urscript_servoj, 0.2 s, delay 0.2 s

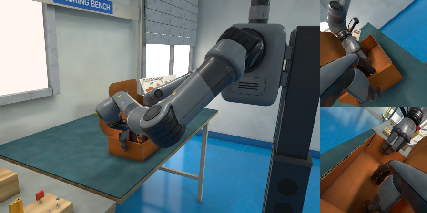R joints 49 48 -73 95 91 -42 -44, 512 -68 838, 0 0 -100, 6 100 0, 52, tips 17 13 123, 27 83 124, 6 80 124, -13 40 65. L joints 25 44 -40 101 82 -64 -53, 494 101 876, 0 -7 -100, -2 100 -7, 28, tips 17 -28 122, 26 -72 125, 6 -73 124, -13 -40 64. Torso joints 749. Base. Camera -16 931 1299, 39 -89 -24, -91 -41 4
servoj([0.8530, 0.8462, -1.2789, 1.6497, 1.5883, -0.7248, -0.7740]) # right
rq_move(117) # right
set_thumb([0.017, 0.013, 0.123]) # right
set_index([0.027, 0.083, 0.124]) # right
set_middle([0.006, 0.080, 0.124]) # right
set_ring([-0.013, 0.040, 0.065]) # right
servoj([0.4382, 0.7710, -0.6977, 1.7712, 1.4247, -1.1141, -0.9213]) # left
rq_move(181) # left
set_thumb([0.017, -0.028, 0.122]) # left
set_index([0.026, -0.072, 0.125]) # left
set_middle([0.006, -0.073, 0.124]) # left
set_ring([-0.013, -0.040, 0.064]) # left
set_torso([0.749])
set_base([0.000, 0.000, 0.0000])

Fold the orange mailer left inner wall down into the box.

servoj([0.8438, 0.8313, -1.2861, 1.6225, 1.5895, -0.7202, -0.7923]) # right
rq_move(121) # right
set_thumb([0.017, 0.014, 0.123]) # right
set_index([0.027, 0.080, 0.125]) # right
set_middle([0.006, 0.080, 0.125]) # right
servoj([0.3622, 0.7453, -0.5686, 1.6816, 1.6602, -1.1032, -1.1693]) # left
rq_move(231) # left
set_thumb([0.018, -0.032, 0.122]) # left
set_index([0.025, -0.065, 0.124]) # left
set_middle([0.006, -0.071, 0.124]) # left
set_ring([-0.013, -0.040, 0.063]) # left
set_base([0.000, 0.000, -0.0003])
